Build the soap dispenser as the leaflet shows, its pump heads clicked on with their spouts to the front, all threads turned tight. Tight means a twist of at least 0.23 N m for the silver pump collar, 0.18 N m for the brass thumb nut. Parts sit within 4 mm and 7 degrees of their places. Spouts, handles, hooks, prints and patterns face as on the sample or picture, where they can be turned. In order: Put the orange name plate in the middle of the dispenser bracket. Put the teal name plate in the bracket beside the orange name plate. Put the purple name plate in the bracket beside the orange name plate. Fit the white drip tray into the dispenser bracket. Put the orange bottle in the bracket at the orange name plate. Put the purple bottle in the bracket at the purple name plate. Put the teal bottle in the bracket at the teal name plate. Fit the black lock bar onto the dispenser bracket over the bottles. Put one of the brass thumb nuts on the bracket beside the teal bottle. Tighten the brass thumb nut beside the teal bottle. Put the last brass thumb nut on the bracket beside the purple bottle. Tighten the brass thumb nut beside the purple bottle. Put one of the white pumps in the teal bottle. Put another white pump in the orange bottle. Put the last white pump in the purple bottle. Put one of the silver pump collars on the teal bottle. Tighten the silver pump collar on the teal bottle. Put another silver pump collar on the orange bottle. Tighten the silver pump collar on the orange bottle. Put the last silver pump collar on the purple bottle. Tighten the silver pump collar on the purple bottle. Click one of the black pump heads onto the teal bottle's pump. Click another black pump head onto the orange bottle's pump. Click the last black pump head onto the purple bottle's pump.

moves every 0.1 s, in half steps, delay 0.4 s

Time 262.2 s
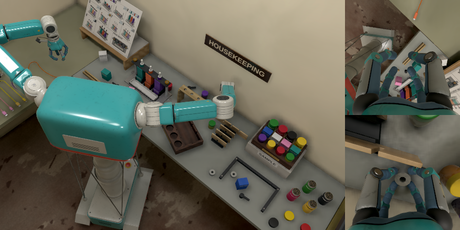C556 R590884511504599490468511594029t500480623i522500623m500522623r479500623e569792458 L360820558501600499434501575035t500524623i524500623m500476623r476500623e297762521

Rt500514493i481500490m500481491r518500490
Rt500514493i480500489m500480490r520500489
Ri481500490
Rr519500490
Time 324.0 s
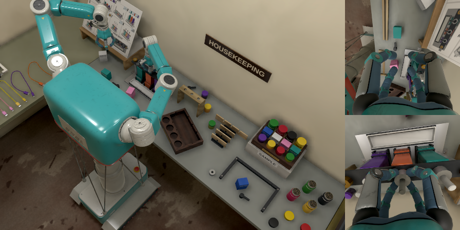C556 R483852565500600500527500596024t500482621i519500622m500519622r481500622e504802496 L420821582500600499480501598035t500524623i524500623m500476623r476500623e347762581

hold
hold
hold
R499496497500518500500t500523485i465500473m500464473r536500472
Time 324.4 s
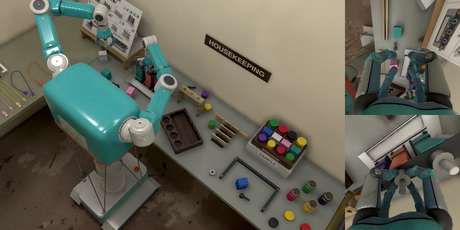C556 R483852565500600500534500594024t500482621i518500621m500519622r481500622e504803496 L420820582500600499480501598035t500524623i524500623m500476623r476500623e347762581

R499496497500532500500t500517490i471500481m500471481r530500480
R499496497500524500500i472500482r529500481
Rt500520488i468500477m500468477r533500476
Rt500523485i465500473m500465473r536500472
Rt500525483i462500469m500462469r539500468
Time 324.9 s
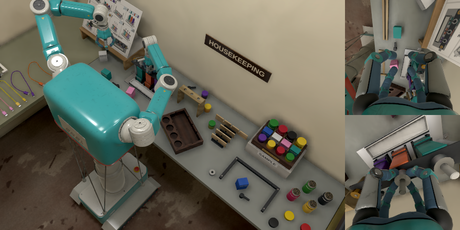C556 R483852565500600500545500589024t500482621i519500622m500519622r481500622e504803496 L420821582500600499480501598035t500524623i524500623m500476623r476500623e347762581

Rt500520488i469500479m500469479r532500478
Rt500507497i488500495m500488495r512500495
Rt500499500i501500500m500501500r499500500
Rt500498500i502500500m500502500r498500500
Rt500497500i503500500m500503500r497500500
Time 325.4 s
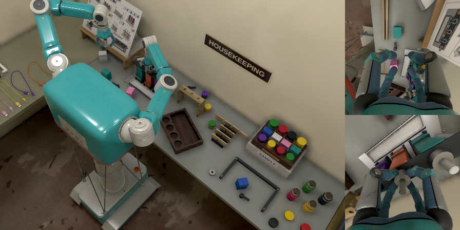C556 R483852565500600500547500588026t500481621i519500622m500520622r480500623e504803496 L420821582500600499480501598035t500524623i524500623m500476623r476500623e347762581

Rt500496500i503500500m500503500r497500500
Rt500494501i506500500m500505500r494500500
Rm500505500
Ri504500500
Rt500498501i502500501m500502501
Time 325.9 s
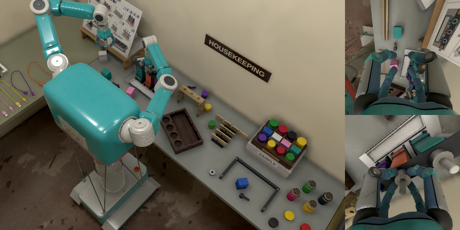C556 R483852565500600500548500587032t500478622i522500622m500523622r478500623e504803496 L420821582500600499480501598035t500524623i524500623m500476623r476500623e347762581

R498494499
R498482499i501500501
R498464499500498500500
R499442497
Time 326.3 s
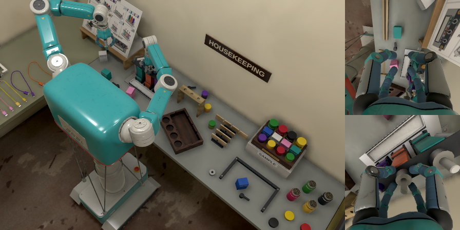C556 R483852565500600500549500587041t500473623i527500622m500528623r473500623e504803496 L420821582500600499480501598035t500524623i524500623m500476623r476500623e347762581

R503426488500498500500
R522432459500494500500e558478477
R543448427501488498500t500499500i501500500m500501500r499500501e600476456
R556478402500484500500e620478434
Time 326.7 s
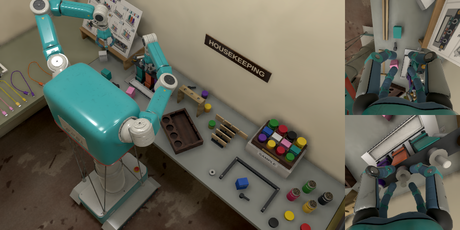C556 R483843565500600500548500588043t500472623i528500623m500528623r472500623e504800496 L420821582500600499480501598035t500524623i524500623m500476623r476500623e347762581

R561504389500482500500r499500500e620478419
R563520386497482501500e607496409
R564520384497482501500e592512405
R563518386497482501500e578518401
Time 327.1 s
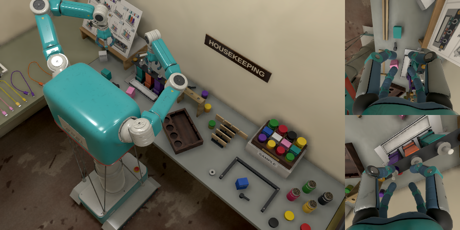C556 R491834551500600501541499591044t500471623i529500623m500528623r472500623e523794487 L420821582500600499480501598035t500524623i524500623m500476623r476500623e347762581

R562518387498482499500e567514396
R562518387500482500500e561510385
R562518387500482500500
R561516389497482501500
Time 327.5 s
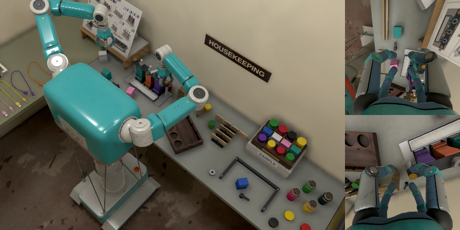C556 R507839523500600500526499597044t500471623i529500623m500529623r471500623e544795466 L420820582500600499480501598035t500524623i524500623m500476623r476500623e347762581

R561516389497482501500
R561518389498484499500
R561518389498484499500
R561516389500482500500
